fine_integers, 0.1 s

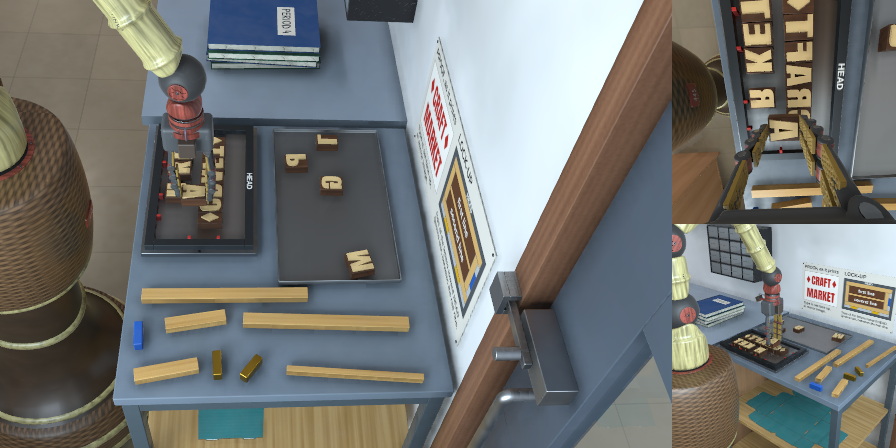R 436 -46 94, 1 0 -100, 100 3 1, 49. Base. Camera 573 -1047 1197, 10 63 -77, 99 -5 9
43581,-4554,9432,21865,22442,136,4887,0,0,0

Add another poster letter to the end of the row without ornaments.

40707,-4542,8600,21915,22498,13,4004,14,1,0
